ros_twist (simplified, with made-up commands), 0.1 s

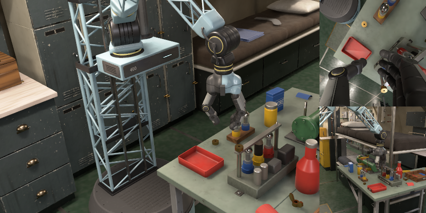R 737 -93 180, 0 1 -100, 80 60 0, 34, tips 0 -29 176, 30 27 178, 0 28 178, -30 27 178. Camera 1500 -961 826, -70 55 -45, 65 76 -9

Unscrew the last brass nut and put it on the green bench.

twist: {linear: {x: 0.068, y: -0.040, z: 0.027}, angular: {x: 0.02, y: 0.02, z: -1.39}}
gripper: {position: 0.034}
thumb: {thumb_x: 0.000, thumb_y: 0.000, thumb_z: 0.000}
index: {index_x: 0.000, index_y: 0.000, index_z: 0.000}
middle: {middle_x: 0.000, middle_y: 0.000, middle_z: 0.000}
ring: {ring_x: 0.000, ring_y: 0.000, ring_z: 0.000}
